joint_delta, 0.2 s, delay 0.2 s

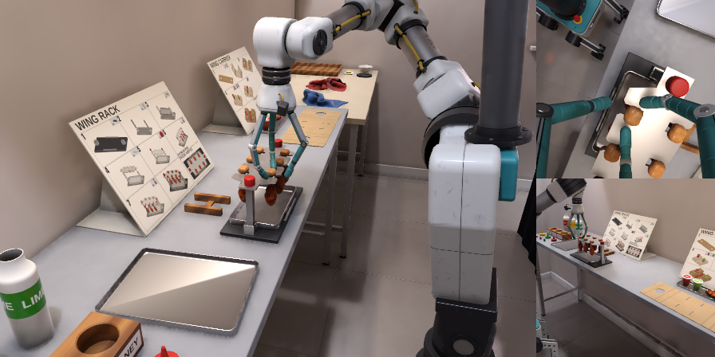R joints 144 45 -110 132 122 -80 75, 438 -126 996, 0 0 -100, 100 7 0, 41, tips 0 -27 200, 23 14 199, -23 13 199. Torso joints 242. Base. Camera 70 685 1399, 39 -82 -43, -90 -43 0

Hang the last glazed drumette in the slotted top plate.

R542513533466562442473534t500480500i517509500m483509500 B500500500
